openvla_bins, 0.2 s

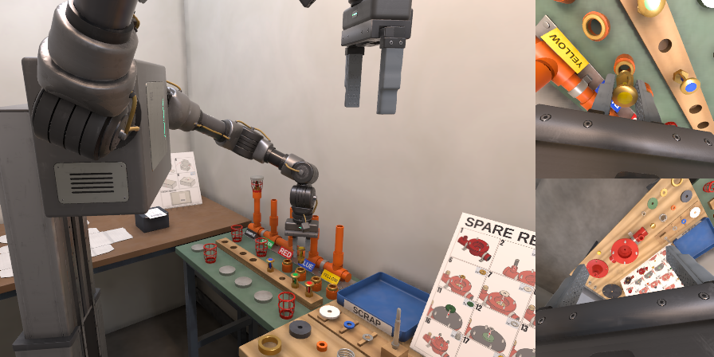R 132 -103 502, -1 97 25, -12 -25 96, 110. L 116 262 1312, -1 97 25, -98 -5 18, 28. Base. Camera 668, 1 -97 -25

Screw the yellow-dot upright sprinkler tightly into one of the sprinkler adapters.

128 129 126 129 125 127 255 128 128 128 128 121 126 0 128 128 128
